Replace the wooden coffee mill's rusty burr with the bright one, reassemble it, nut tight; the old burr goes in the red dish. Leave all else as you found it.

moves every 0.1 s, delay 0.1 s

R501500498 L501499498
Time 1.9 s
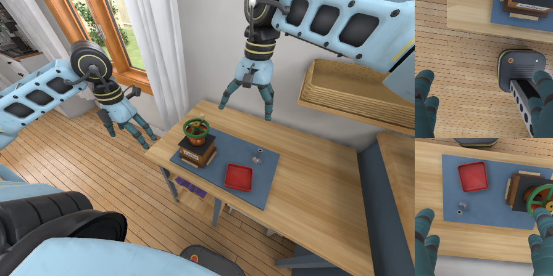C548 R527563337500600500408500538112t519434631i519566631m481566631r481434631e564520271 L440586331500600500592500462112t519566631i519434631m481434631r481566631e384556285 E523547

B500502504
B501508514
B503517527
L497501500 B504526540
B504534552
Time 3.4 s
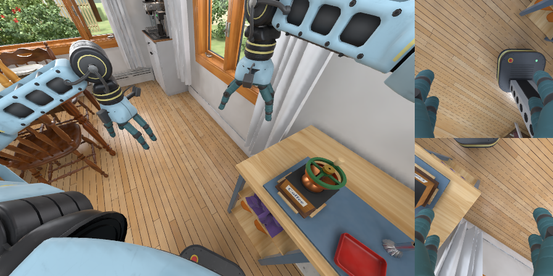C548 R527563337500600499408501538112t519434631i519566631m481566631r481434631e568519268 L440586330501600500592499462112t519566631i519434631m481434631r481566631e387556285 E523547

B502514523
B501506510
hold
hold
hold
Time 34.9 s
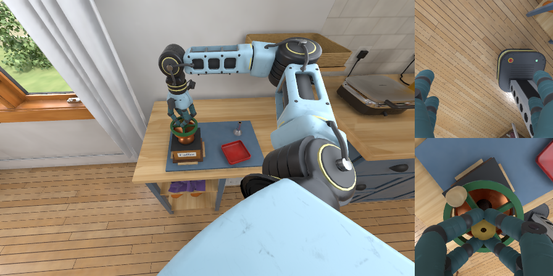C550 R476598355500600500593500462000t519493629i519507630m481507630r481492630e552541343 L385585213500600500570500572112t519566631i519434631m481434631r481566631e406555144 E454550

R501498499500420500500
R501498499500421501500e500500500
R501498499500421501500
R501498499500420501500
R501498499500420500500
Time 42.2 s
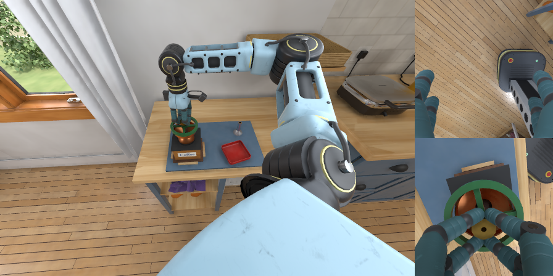C550 R476598355500600500497500400000t519493630i519508631m481506631r481492630e552539343 L385585213500600500570500572112t519566631i519434631m481434631r481566631e406555144 E454550

R502499500500420500500e500500500
R502499500500421501500
R502499500501421501500
R502499500501421501500
R501499500501420500500
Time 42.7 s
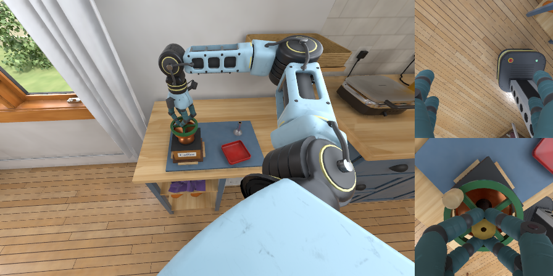C550 R476598355500600500588500453000t519493630i519508631m481506631r481492630e552540343 L385585213500600500570500572112t519566631i519434631m481434631r481566631e406555144 E454550

R501499500500420500500e498502501
R501499500500420500500
R501499500500421500500
R501499500500421500500e500500500
R501499500500421500500
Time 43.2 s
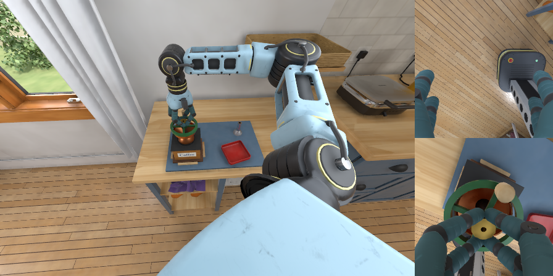C550 R476598355500600500581500558000t519493630i519508631m481506631r481492630e552541343 L385585213500600500570500572112t519566631i519434631m481434631r481566631e406555144 E454550

R501499500500420500500
R501499500500420500500
R501499500500420500500
R501499500500421500500e500500500
R501499499500421500500
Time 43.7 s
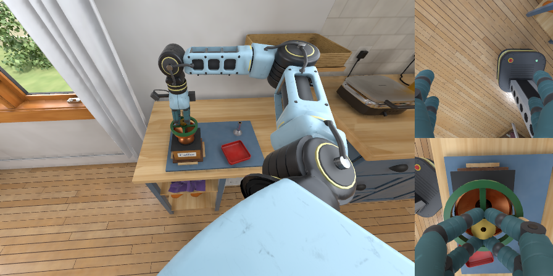C550 R476598355500600500484500599000t519493630i519508631m481506630r481492630e552542343 L385585213500600500570500572112t519566631i519434631m481434631r481566631e406555144 E454550

R501499499500421500500
R501499499499424500500
R501499499499445500500
R501499499500469500500
hold
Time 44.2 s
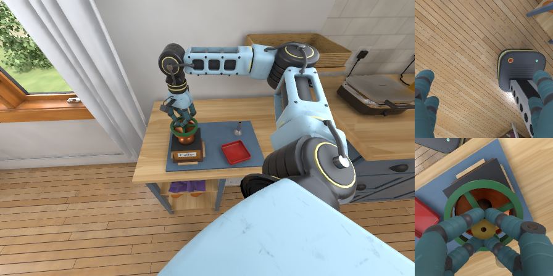C550 R476598355500600500407500536000t520493630i519508631m481506631r481492630e552543343 L385585213500600500570500572112t519566631i519434631m481434631r481566631e406555144 E454550

R502499499500496500500
hold
hold
hold
Rt499505497i500487493m500489494r500512494
R501499499500499500500t499496500i500499497m500501498r500500498
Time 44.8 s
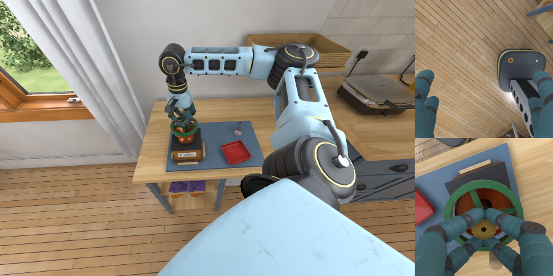C550 R476598355500600500403500526000t519493630i519508631m481506631r481492630e553543343 L385585213500600500570500572112t519566631i519434631m481434631r481566631e406555144 E454550

Rt499485501i500513499m500515500r500487500
R501498499500500500500t499482502i500517501m500519501r500482501
R501492500t500483501i500518501m500520501r500481501
R501486499500502500500t500492500i500510500m500511500r500489500
R499480498500508500500t500498500i500504500m500504500r500496500
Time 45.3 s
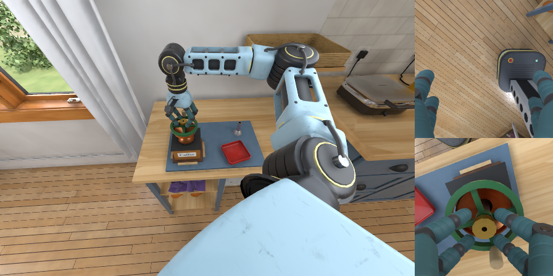C550 R476597355500600500403500525031t519476631i519523631m481522631r481478631e552543343 L385585213500600500570500572112t519566631i519434631m481434631r481566631e406555144 E454550

R497478496500518500500e495489499
R495483494500538500500e494489499
R494489493500557500500i500499500e493492500
R494496493500571500500e493494500
R494498493500576500500e494494500
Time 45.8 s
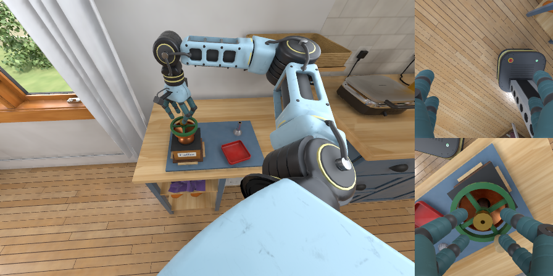C550 R475590353500600500418500557037t519474631i519527631m481526631r481474631e551540343 L385585213500600500570500572112t519566631i519434631m481434631r481566631e406555144 E454550

R496500495500578500500e496496500
R499499497500579500500e499495499
R501500498500580500500
R501499499500580500500
R501500499500579500500
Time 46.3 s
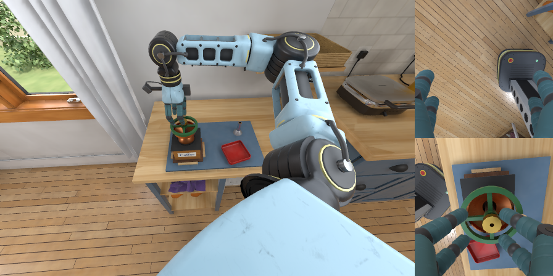C550 R473590352500600500512500599036t519474631i519526631m481526631r481474631e549538343 L385585213500600500570500572112t519566631i519434631m481434631r481566631e406555144 E454550

R501499500501579500500e499495499
R501500500501579500500
R501499499500580500500
R501500499500580500500
R501500499500579500500e499495499
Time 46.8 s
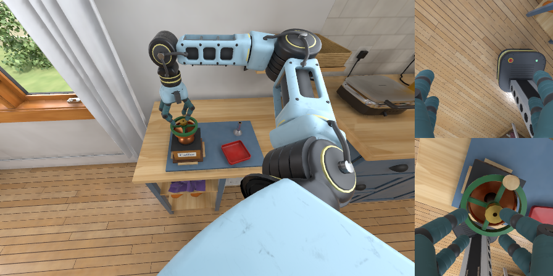C550 R473590352500600500594500533036t519474631i519526631m481526631r481474631e549537343 L385585213500600500570500572112t519566631i519434631m481434631r481566631e406555144 E454550

R501503500500579500500
R501507500500575500500
R501513500500555500500
R501518500500531500500
R501518499
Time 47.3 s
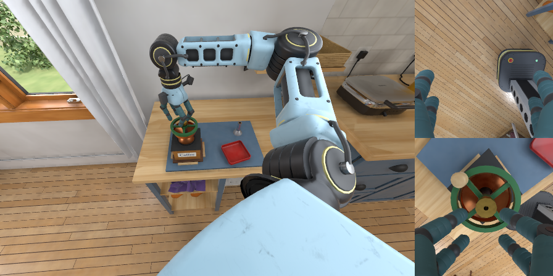C550 R473592352500600500576500435036t519474631i519526631m481526631r481474631e549536343 L385585213500600500570500572112t519566631i519434631m481434631r481566631e406555144 E454550

R501515499
R501509499
hold
hold
hold
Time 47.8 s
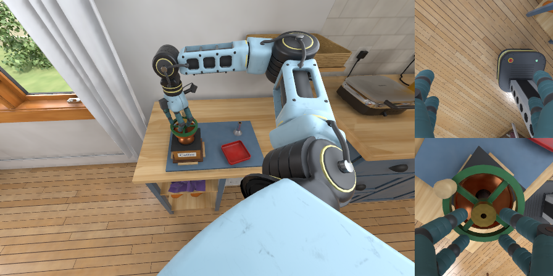C550 R473598352500600500569500427036t519474631i519526631m481526631r481474631e549538343 L385585213500600500570500572112t519566631i519434631m481434631r481566631e406555144 E454550

hold
Rt500505500i500495500m500495500r500505500
R501500500501499500500
Rt500505500i500495500m500495500r500505500
R501500499500498500500t500505500i500495500m500495500r500505500
R501499499500497500500t500505500i500500501m500495500r500505500
R501499499500497500500t500503499i500495499m500496499r500504499
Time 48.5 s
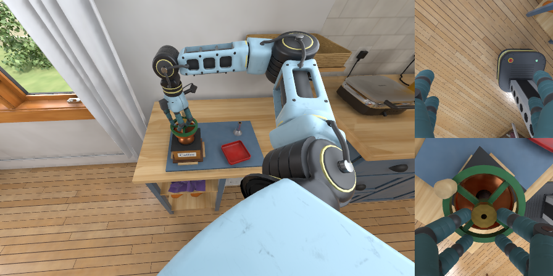C550 R473598352500600500569500428027t519479631i519522631m481522631r481478631e549538343 L385585213500600500570500572112t519566631i519434631m481434631r481566631e406555144 E454550

R501500499500495500500t500508497i500486495m500489496r500511496
R502500498500490500500t500513494i500477491m500482492r500518492e500497499
R505500496500471500500t500515494i500476490m500482492r500518492
R508499495500451500500t500516494i500475490m500486494r500513494
R511499496500435500500m500492497r500508497
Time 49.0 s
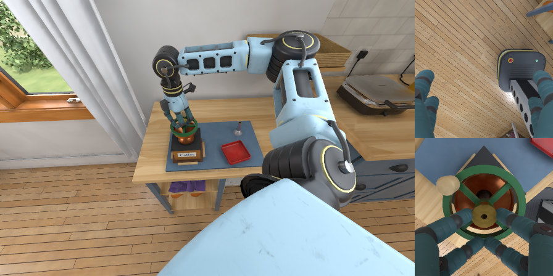C550 R473598351500600500575500434024t519481631i519520631m481507627r481493626e549537343 L385585213500600500570500572112t519566631i519434631m481434631r481566631e406555144 E454550

R512499497500428500500
R513499499500426500500m500492496e510505499
R513499502500425500500e511502498
R512499504500425500500
R511499506500424500500
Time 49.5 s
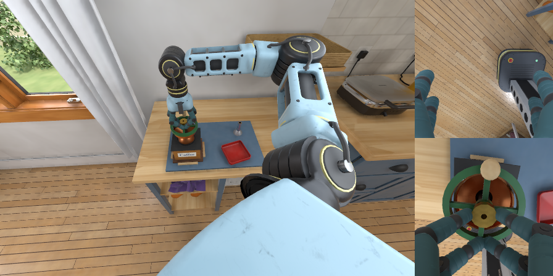C550 R478598350500600500596500529023t519481631i519520631m481506627r481494626e554540342 L385585213500600500570500572112t519566631i519434631m481434631r481566631e406555144 E454550

R509499508500425500500
R507499509500428500500
R505497507500448500500
R503495504
hold
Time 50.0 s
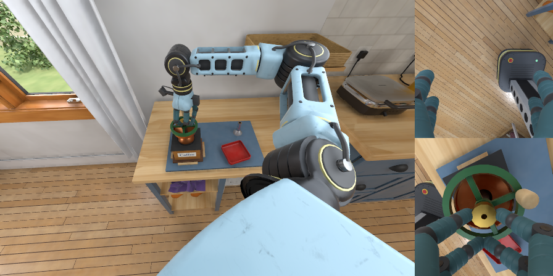C550 R481598353500600500528500596023t519481631i519520631m481506627r481494626e556542342 L385585213500600500570500572112t519566631i519434631m481434631r481566631e406555144 E454550

hold
R501498499500499500500
R501499499
hold
hold
R502490500
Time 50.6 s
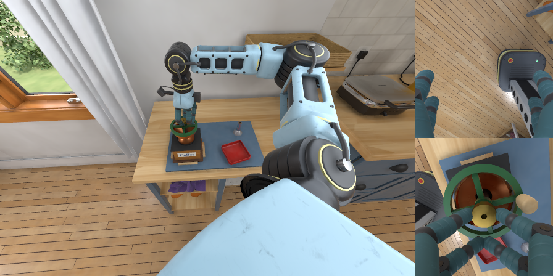C550 R481597354500600500518500598023t519481630i519520631m481506627r481494626e556542342 L385585213500600500570500572112t519566631i519434631m481434631r481566631e406555144 E454550

R505481500501501500500
R518479502501504500500
R533485503500507500500
R550498506500510500500
R561511507500513500500
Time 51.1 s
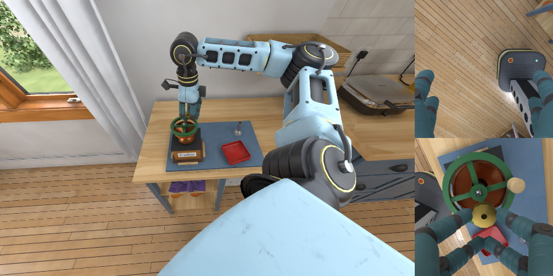C550 R487591355500600500523500597023t519481630i519520631m481506627r481494626e561542341 L385585213500600500570500572112t519566631i519434631m481434631r481566631e406555144 E454550

R566522508500516500500
R567528508500518500500
R566533508500520500500
R565535508500521499500e541534462
R564537507500521499500
